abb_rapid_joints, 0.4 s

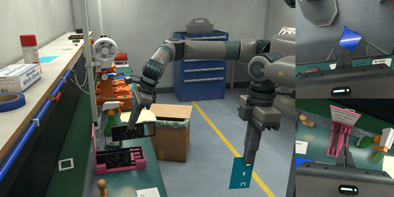R joints 93 19 -95 88 70 -83 66, 739 -62 159, 39 -8 -92, 8 -99 13, 5. L joints 118 71 -107 135 100 -87 -117, 431 344 220, 7 -3 -100, -1 100 -3, 0. Torso joints 627. Base. Camera 777 948 632, -11 -94 -33, -99 13 -3
T_ROB_R: MoveAbsJ [93.2,18.6,-95.2,88.4,69.6,-82.9,65.8], vmax, fine, tool0;
T_ROB_R: g_MoveTo 5.2;
T_ROB_L: MoveAbsJ [117.5,70.7,-107.0,134.6,99.8,-87.2,-116.9], vmax, fine, tool0;
T_ROB_L: g_MoveTo 0.3;
Set_torso [627.4];
Set_base [0.0,0.0,0.0];

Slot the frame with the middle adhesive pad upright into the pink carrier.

T_ROB_R: MoveAbsJ [92.9,18.0,-95.1,86.3,69.1,-82.0,64.3], vmax, fine, tool0;
T_ROB_R: g_MoveTo 0.0;
T_ROB_L: g_MoveTo 0.0;
Set_base [-0.1,-0.3,0.0];
